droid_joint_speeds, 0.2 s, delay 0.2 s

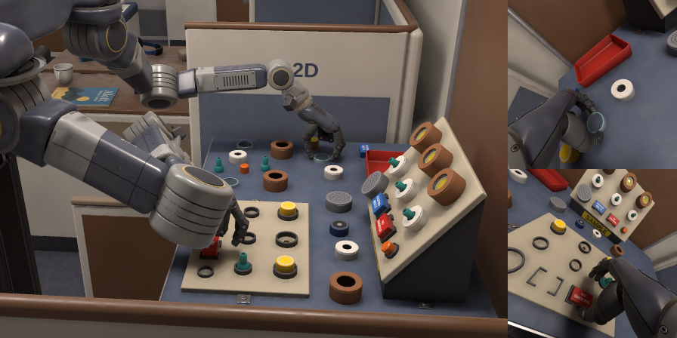R joints 13 70 -109 118 29 -99 113, 346 -8 52, 0 -1 -100, 100 -6 0, 61, tips 14 9 124, 24 85 126, 6 86 125, -10 42 60, -22 40 54. L joints 68 52 -68 71 52 -58 -8, 561 437 15, 0 0 -100, -100 0 0, 36, tips 15 -22 124, 24 -73 125, 6 -73 125, -10 -40 62, -21 -40 56. Torso joints 620. Base. Camera 490 -989 699, -6 89 -46, 100 7 0

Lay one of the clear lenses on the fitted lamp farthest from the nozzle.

[0.13, 0.05, 0.20, -0.52, 0.14, 0.03, 0.02, 0.25, 0.000, 0.000, 0.000, 0.000, 0.000, 0.000, 0.000, 0.000, 0.000, 0.000, -0.001, 0.005, 0.002, -0.001, 0.009, 0.06, 0.04, -0.03, 0.59, -0.17, -0.36, 0.47, 0.78, 0.000, 0.000, 0.000, 0.000, 0.000, 0.000, 0.000, 0.000, 0.000, 0.000, 0.000, -0.005, -0.005, 0.000, -0.004, 0.005, 0.000, 0.000, 0.00]
